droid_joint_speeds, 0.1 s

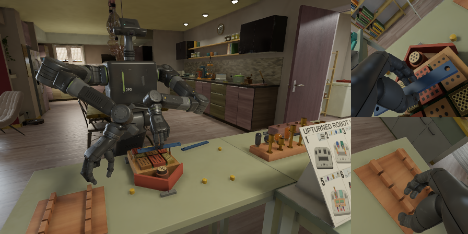R joints 98 30 -124 85 -109 86 -45, 527 -282 102, -1 0 -100, 24 -97 0, 35, tips 15 22 124, 24 72 125, 7 72 125, -10 40 66, -21 39 60. L joints 59 16 -77 110 26 -95 74, 425 -28 119, 0 0 -100, -99 12 0, 18, tips 15 -28 124, 24 -60 126, 6 -61 125, -10 -42 56, -22 -42 51. Torso joints 357. Base. Camera 1147 -336 462, -84 47 -26, 49 87 -1

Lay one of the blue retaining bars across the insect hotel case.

[0.00, 0.00, 0.00, 0.00, 0.00, 0.00, 0.00, 0.63, 0.000, 0.000, 0.000, 0.000, 0.000, 0.000, 0.000, 0.000, 0.000, 0.000, 0.000, 0.000, 0.000, 0.000, 0.000, -0.10, -0.19, -0.12, 0.07, -0.18, -0.20, 0.19, 0.97, 0.000, 0.000, 0.000, 0.000, 0.000, 0.000, 0.000, 0.000, 0.000, 0.000, 0.000, 0.000, 0.000, 0.000, 0.000, 0.000, 0.000, 0.000, 0.00]
